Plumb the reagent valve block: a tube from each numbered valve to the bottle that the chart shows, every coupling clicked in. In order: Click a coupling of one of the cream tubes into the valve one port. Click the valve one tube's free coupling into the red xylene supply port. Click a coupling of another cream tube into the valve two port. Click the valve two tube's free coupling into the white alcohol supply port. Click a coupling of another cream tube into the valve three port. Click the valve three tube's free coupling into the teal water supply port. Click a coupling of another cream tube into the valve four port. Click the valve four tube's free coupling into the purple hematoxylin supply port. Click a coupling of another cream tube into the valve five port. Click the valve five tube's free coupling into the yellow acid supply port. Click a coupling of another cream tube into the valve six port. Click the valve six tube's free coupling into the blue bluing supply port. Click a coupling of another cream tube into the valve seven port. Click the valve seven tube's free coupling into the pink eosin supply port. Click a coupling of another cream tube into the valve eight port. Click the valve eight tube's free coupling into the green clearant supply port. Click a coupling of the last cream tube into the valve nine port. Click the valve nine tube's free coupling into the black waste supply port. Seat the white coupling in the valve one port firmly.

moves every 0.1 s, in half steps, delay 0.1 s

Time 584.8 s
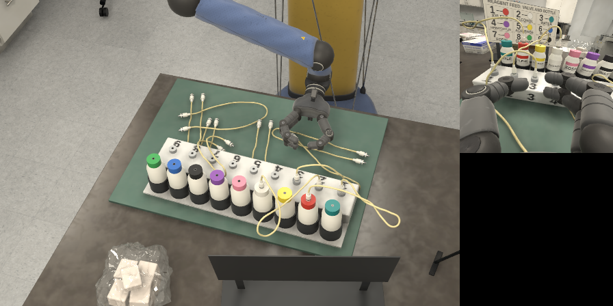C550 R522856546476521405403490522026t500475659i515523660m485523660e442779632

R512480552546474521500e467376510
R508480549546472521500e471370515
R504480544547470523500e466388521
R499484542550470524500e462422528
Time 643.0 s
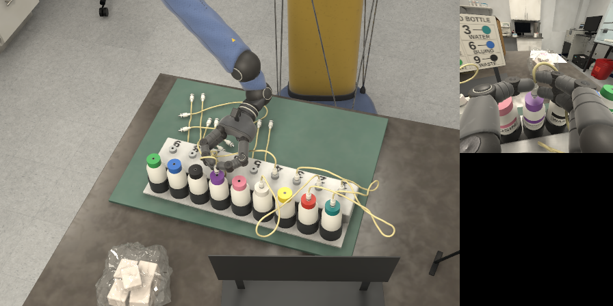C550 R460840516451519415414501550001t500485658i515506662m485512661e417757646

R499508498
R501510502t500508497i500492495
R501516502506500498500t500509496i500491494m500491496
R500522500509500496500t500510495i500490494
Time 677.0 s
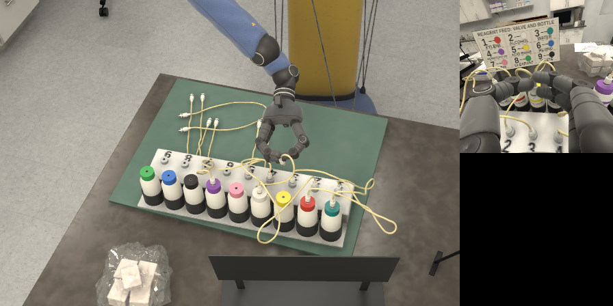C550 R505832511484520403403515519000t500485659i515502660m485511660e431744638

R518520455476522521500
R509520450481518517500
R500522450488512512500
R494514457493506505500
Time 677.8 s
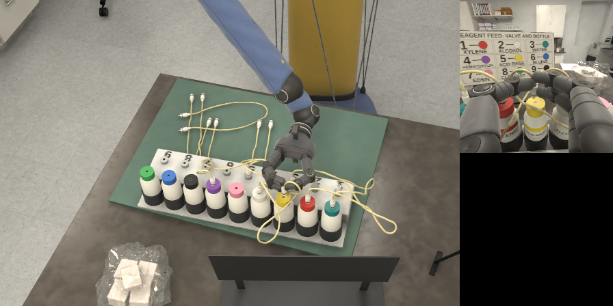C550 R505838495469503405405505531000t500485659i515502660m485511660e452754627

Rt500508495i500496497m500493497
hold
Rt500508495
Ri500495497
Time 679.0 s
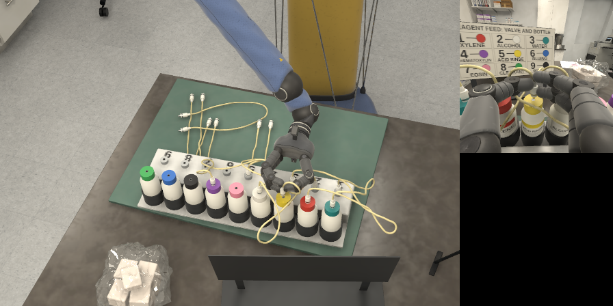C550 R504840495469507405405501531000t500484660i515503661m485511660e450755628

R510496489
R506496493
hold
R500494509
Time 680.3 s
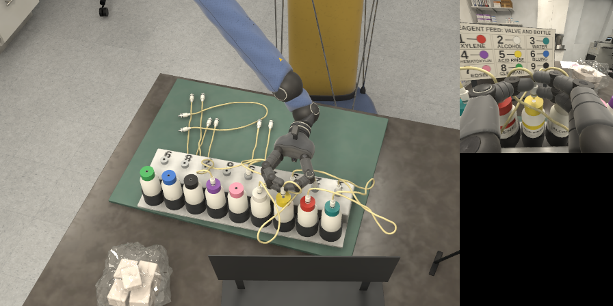C550 R505839495469507405405501531000t500484659i515503661m485511660e449755628

R504500500
R502506499
R498504494
R492500491
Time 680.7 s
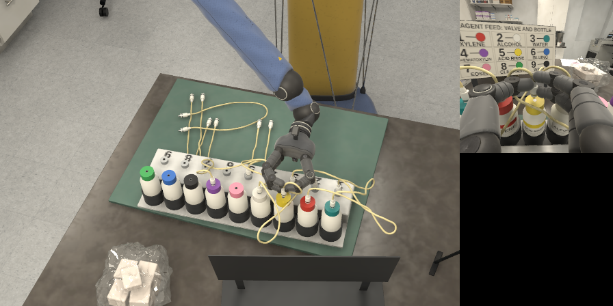C550 R505840494469510405405502531000t500484659i515503661m485511660e448757629

R486496489
R486496489
R493496494
R501496502
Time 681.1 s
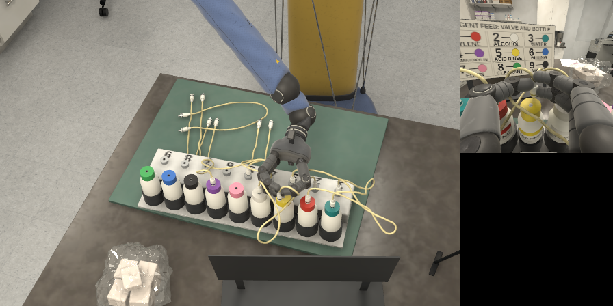C550 R502840491469510405405502531000t500484659i515504661m485511660e448756629

R509494511
R514492518
R514492518
R512492512
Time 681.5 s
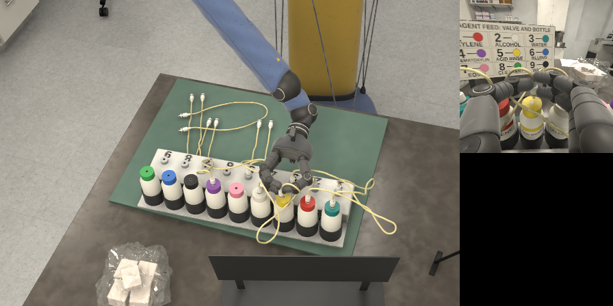C550 R503839494469510405405502531000t500484659i515504661m485511660e448756629

hold
hold
hold
R505498507502500499500
R507500510
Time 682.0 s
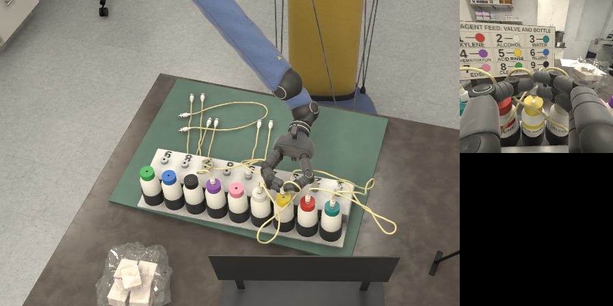C550 R504839495469510405405502531000t500484659i515504661m485511660e447756629

R503502507
R501504502501500502500
R501506497
R500506496
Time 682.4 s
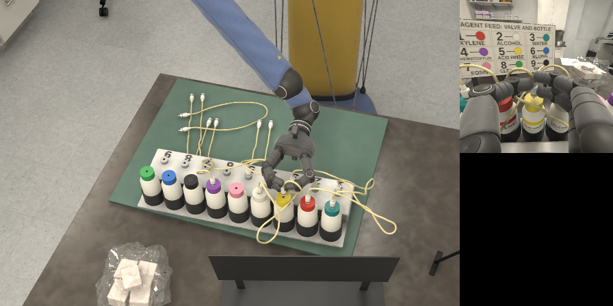C550 R505840495469511405405501531000t500484659i515504661m485511660e447757629

R501506497
R502508499t500509495i500492495m500492497
Rt500511494i500491494m500491496
R503506501500500500500t500512493i500490493m500490495
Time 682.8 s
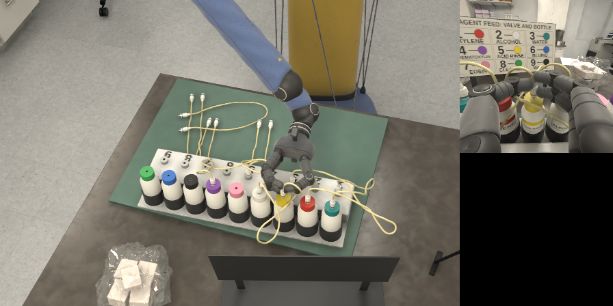C550 R504841495469511405405501531000t500484659i515504662m485511660e448757629

Rt500513492i500489492m500489494
Rt500514491i500488492m500488494
R503504501t500515491m500487494
Ri500488492
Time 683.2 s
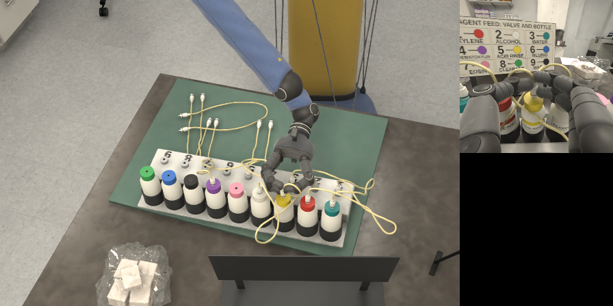C550 R504841495469511406405502531000t500485659i515503661m485511660e448758629

hold
hold
hold
R503506501
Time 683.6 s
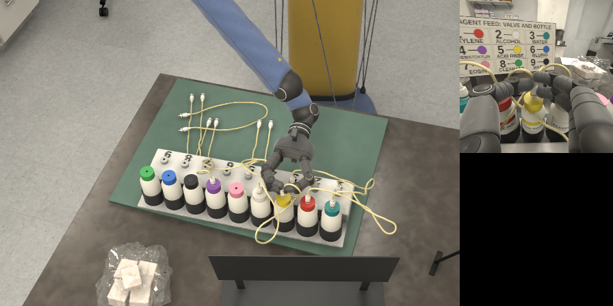C550 R504841495469511406405501531000t500485659i515503661m485511660e448758629

R503510503500500500500
R503516501504500498500
R503522501508500499500
R503526501
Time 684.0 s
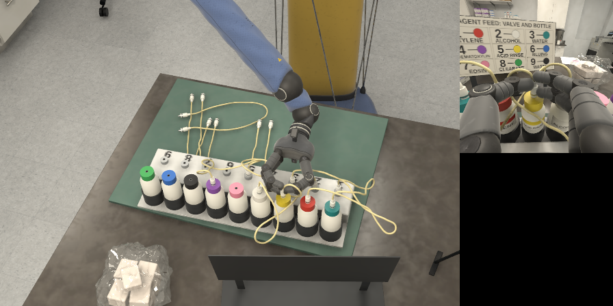C550 R504842494469513406405502531000t500485659i515503661m485511660e447758629

R503526501
hold
R501520502
R501512502
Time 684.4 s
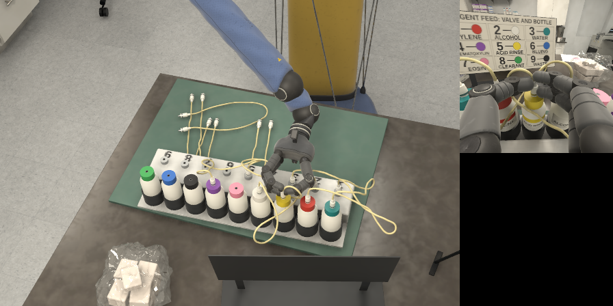C550 R505843494469515406405502531000t500485659i515503661m485511660e447760629

R502504504498500501500
R502502504
hold
hold
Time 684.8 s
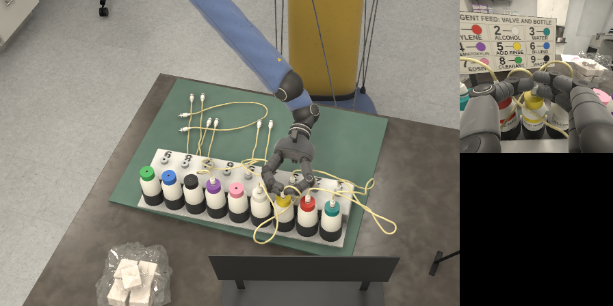C550 R505843494469514406405502531000t500485659i515503661m485511660e447760629

R502500504t500513492i500491493m500489494
Rt500505496i500502496m500498497
R501500502t500496498i500514498m500507499
Rt500492500i500517499m500510500
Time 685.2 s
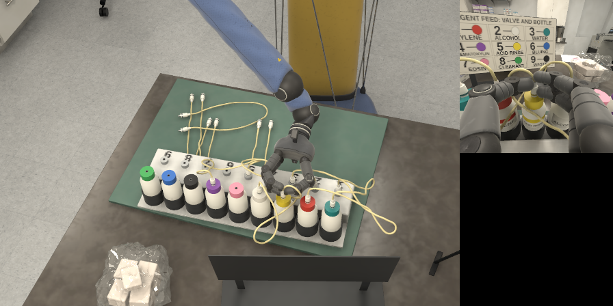C550 R505843494469514406405502531001t500485659i515506660m485512660e447759629

Rt500492500i500516500m500511501
Rt500493502i500509501m500506501
Rt500498500i500503500
R503496503
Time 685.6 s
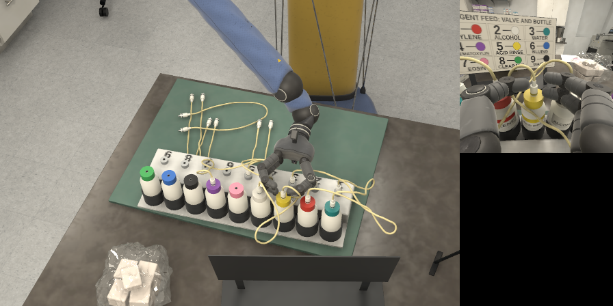C550 R504843494469514406405502531023t500476659i515522660m485521660e447759629

Rm500501500
Rt500501500
hold
R502496506t500499500i500501500m500502500
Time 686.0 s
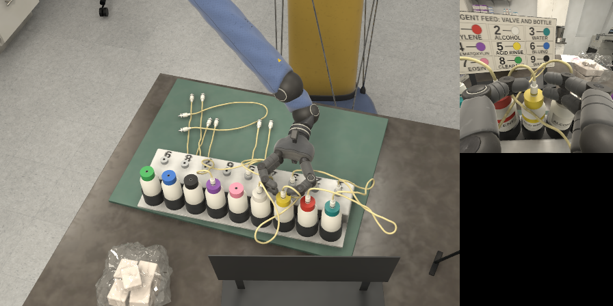C550 R504843494469514406405502531023t500477658i515522660m485522660e447759629

R507494521e492508501
R513490540m500501500e485504506
R514486557e477500508
R513480571500498500500e468492516
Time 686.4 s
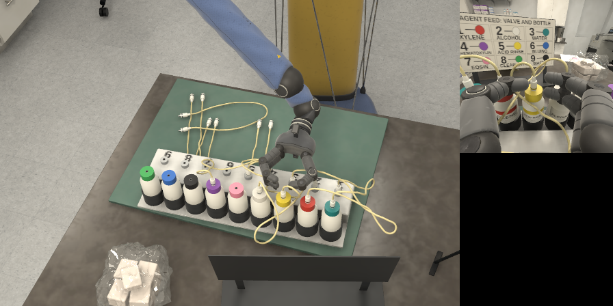C550 R506842500469514406405502531025t500475658i515523660m485524660e444759630

R501476582503488492500i500501500e443460529
R485470585506480480500
R472470576508474464500
R469478564512472453500
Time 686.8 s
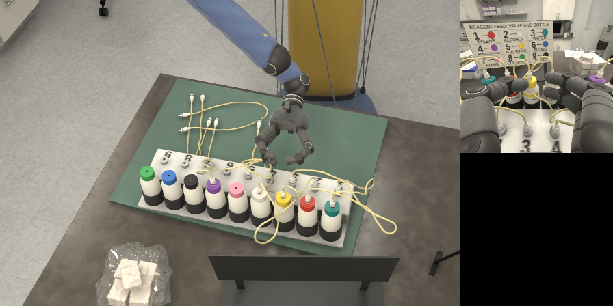C550 R505838518481520404403511522026t500475658i515524660m485524660e431750637

R468480551516474447500
R467484545520478441500
R464484542524482439500
R464484542528488438500e404510594
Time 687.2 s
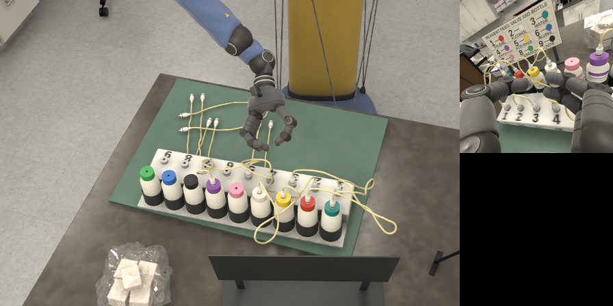C550 R497835530511536407416553511026t500475658i515524660m485524660e403741660

R464484542533494435500e420506587
R462486543539500435500e427516584
R457488542545506437500e428538586
R452490545547512438500e440532578
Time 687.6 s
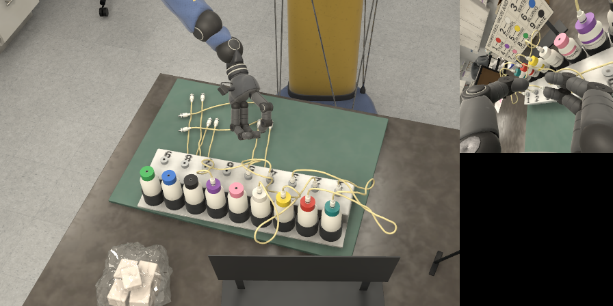C550 R490833538529548417445579526026t500475658i515524660m485524660e391742674

R446492547551520443500
R446490547555524446500
R445492550557532451500
R443496553559538455500e481490537
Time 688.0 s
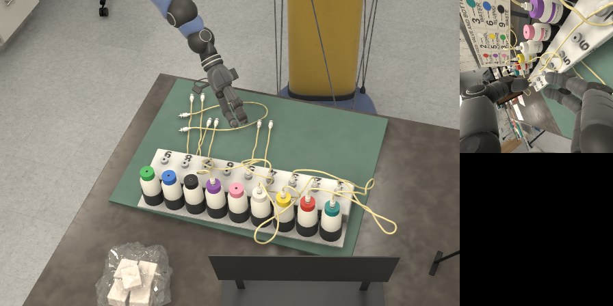C550 R476832550540564434494574567026t500475658i515524660m485524660e379746691

R441498554559546459500
R438500553557552464500
R437504551553558472500
R439506551552564475500e494488516
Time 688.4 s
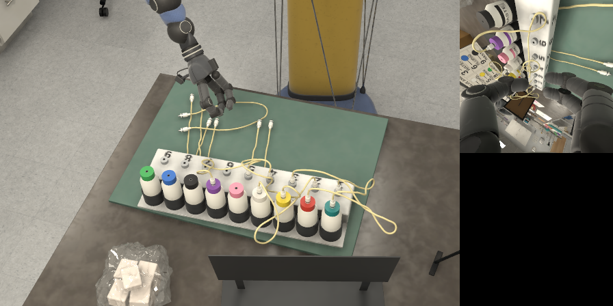C550 R462833562537577448541537583026t500475658i515524660m485524660e375744699

R443510549548568479500e499488507
R445512548545570483500e501492502
R447516545541572484500e503494497
R450516541538576488500e505494491
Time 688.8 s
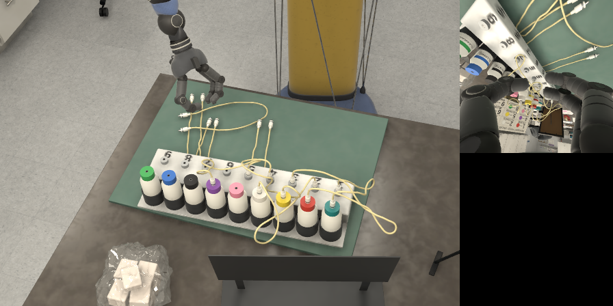C550 R449837573525587458582504556026t500475658i515524660m485524660e374742701

R455518537535578491500e508494483
R460520533532578493500e513494475
R463522531530578494500e517492469
R467524530530580494500e518492466
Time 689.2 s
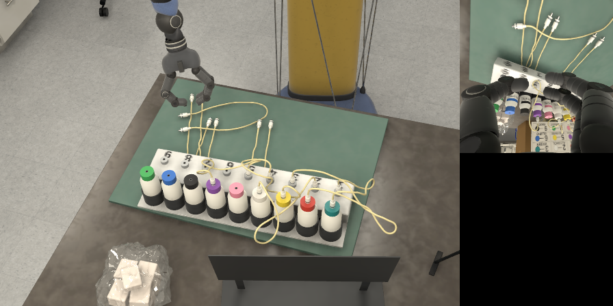C550 R439842580510595469599489500026t500475658i515524660m485524660e376741698

R469524524528582494500e522490460
R470526522526584495500e522494460
R474528520524584496500e523504457
R478530519522584495500e520512461
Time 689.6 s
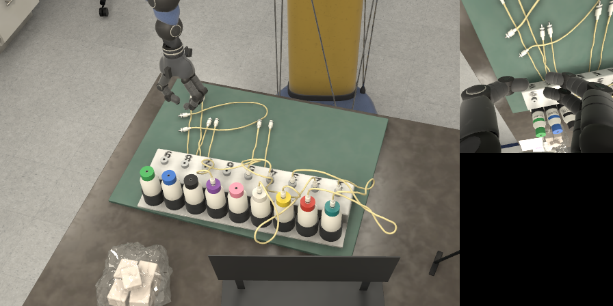C550 R433848585502598483584489446026t500475658i515524660m485524660e379740693

R481534517519582494500e518510466
R482538514517578495500e517512469
R485542511514568496500e514520472
R490548511510554498500e507528482
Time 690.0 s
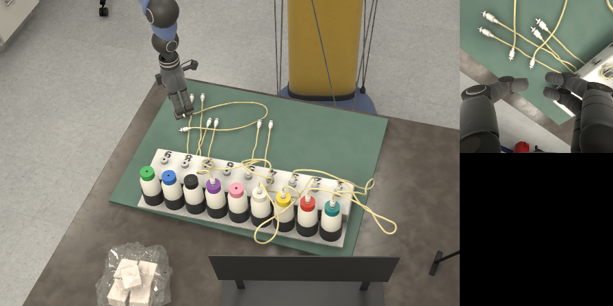C550 R428856588500600496537497407026t500475658i515524660m485524660e382742686

R494546507506534499500e503528488
R498538505502514499500
R502518504
R503502503498500501500
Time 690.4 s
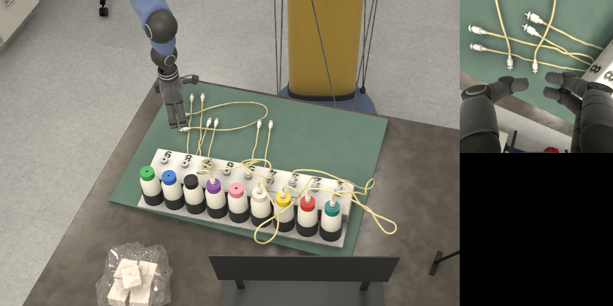C550 R427866589501600500516500401026t500475658i515524660m485524660e383747683

hold
hold
R511508506498492501500
R522520510498482501500
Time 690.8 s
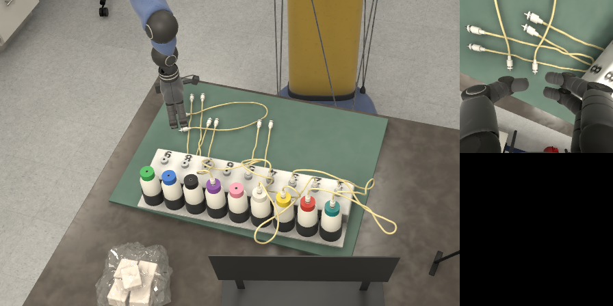C550 R427866589500600500517500401026t500475658i515524660m485524660e383747683

R526526510497472499500
R524528509496470500500
R517536508496476500500
R511540506497484499500e502514495
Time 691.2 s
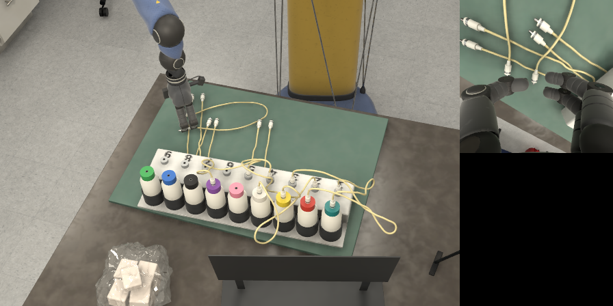C550 R432873591500600498536498407026t500475658i515524660m485524660e383749683

R506534504498492501500e505512491
R505526502
R503520503
R503516501t500504500i500496500m500496500
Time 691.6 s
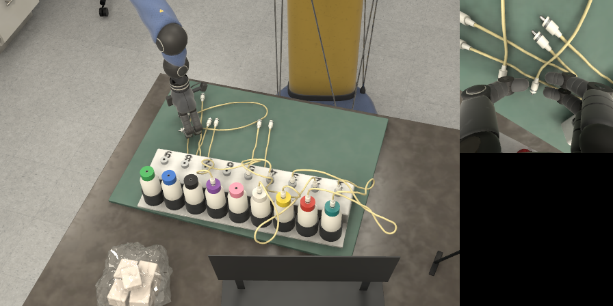C550 R433881591500600497541497409026t500475658i515524660m485524660e384752682

R503514501t500505500i500495500m500495500
R503510501m500495500
R503508501t500499500i500495500m500499499
Ri500495500m500499499
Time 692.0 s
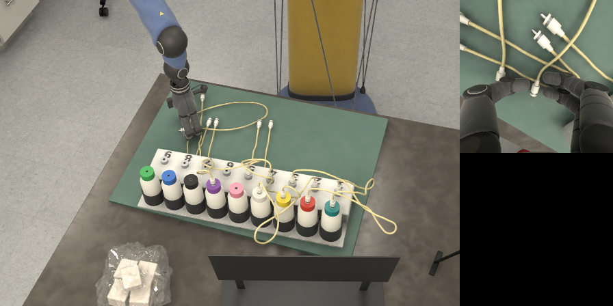C550 R432883592500600497541497409021t500477658i515519660m485523661e384754681

Ri500495500
Ri500495500m500500501
R502506504i500495500m500501501
Ri500495500
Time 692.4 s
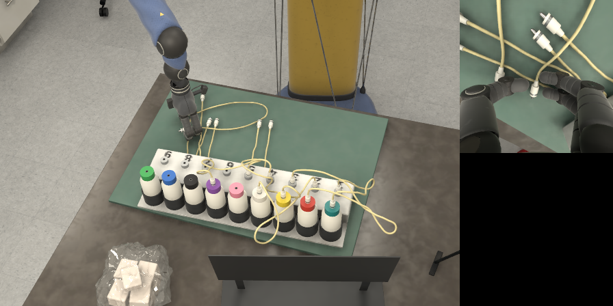C550 R433883591501600497541497409019t500476657i515513660m485522659e384754681

Ri500495500
R501504502t500499502i500495500
Ri500495500m500501501
R503502501i500495500
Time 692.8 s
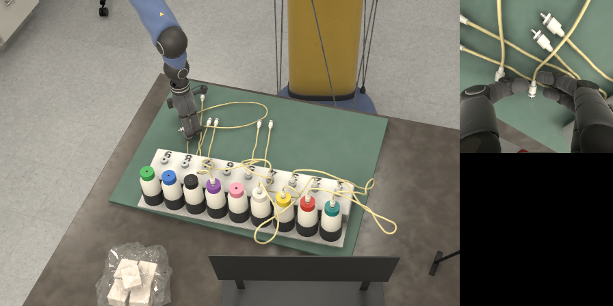C550 R432883591501600497541497409016t500476657i515508660m485523659e384754681

Rt500501501i500499499m500500501
Rt500505500i500498498m500497500
Rt500509498i500495496m500494498
R503500501t500510498i500494497m500493498
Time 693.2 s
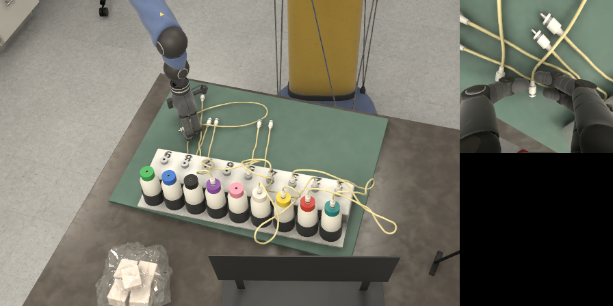C550 R432883592501600497541497409014t500477657i515505659m485523659e384754681

R503494501t500509497m500493498
R504484498i500496499m500496499
R504474500t500505499i500496499m500497500
R503464503t500506498i500495498m500496499
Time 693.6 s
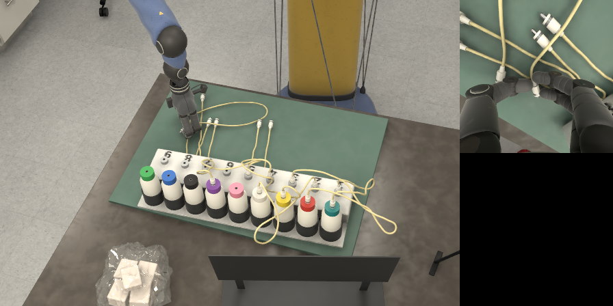C550 R433881591501600497541497409004t500483657i515502658m485517658e384753682

R502458504t500507498i500494498m500495499
R502458504t500507497m500494498e498480505
R501472502t500508496
Rt500506497i500495497m500496499
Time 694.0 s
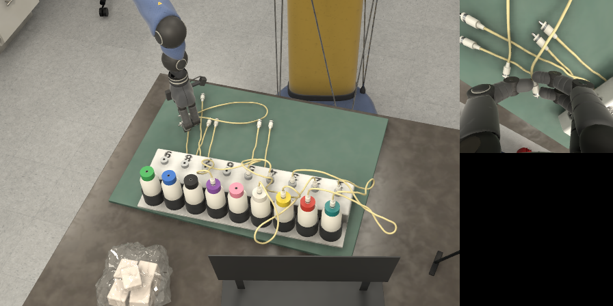C550 R433874592501600496541496409003t500484658i515502660m485516659e383750683

hold
R503496501
hold
hold
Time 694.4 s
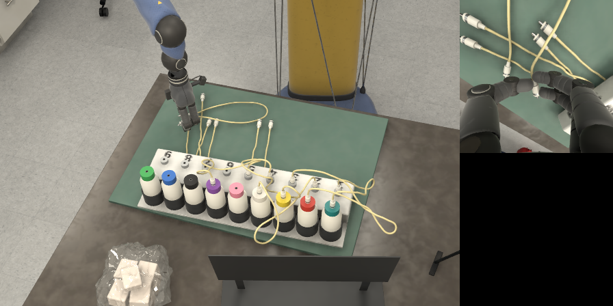C550 R433874591501600497541497409003t500484658i515502660m485515659e383749683

hold
hold
R503496501
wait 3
R488500497
R472506490
